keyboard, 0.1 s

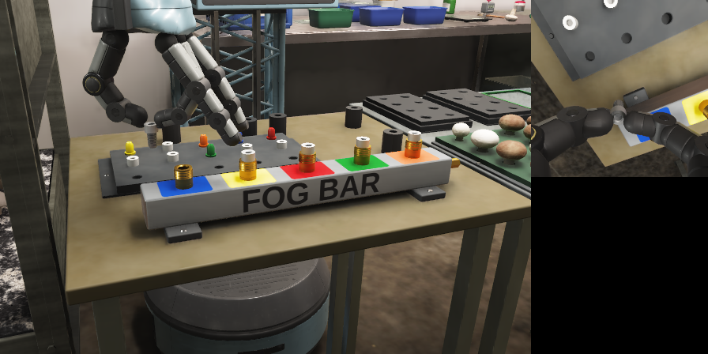R -142 183 605, 0 100 -1, 99 0 -15, 9, tips 0 -18 158, 30 106 171, 0 14 160, -30 109 169. Camera 293, 0 39 92, 100 0 0

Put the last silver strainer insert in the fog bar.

> d12 r5 s15 x9 index 0 -2 0
